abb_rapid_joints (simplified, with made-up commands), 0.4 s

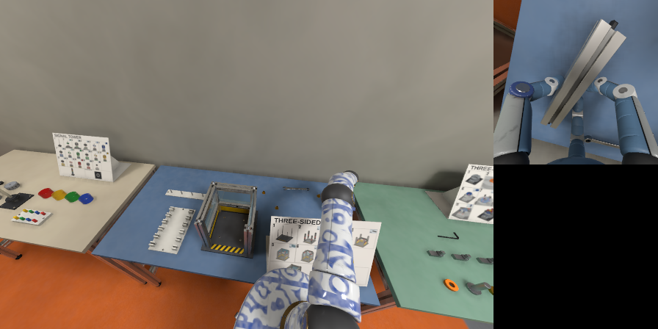R joints 10 80 -33 49 38 59 -128, 638 -237 22, 1 0 -100, -1 100 0, 29, tips 0 -27 147, 15 13 144, -15 13 144. Torso joints 582. Base. Camera 23 164 853, 73 12 -67, 16 -99 0
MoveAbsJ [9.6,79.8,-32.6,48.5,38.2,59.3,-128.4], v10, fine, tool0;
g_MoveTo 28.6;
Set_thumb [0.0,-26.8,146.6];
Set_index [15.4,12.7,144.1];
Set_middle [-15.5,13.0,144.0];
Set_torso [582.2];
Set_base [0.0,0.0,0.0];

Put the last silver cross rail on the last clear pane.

MoveAbsJ [8.8,76.7,-33.5,50.8,38.3,60.7,-129.1], v80, fine, tool0;
g_MoveTo 13.6;
Set_thumb [0.0,-14.2,142.2];
Set_index [9.6,4.9,140.7];
Set_middle [-9.8,5.8,140.7];
Set_base [0.0,-0.1,0.0];
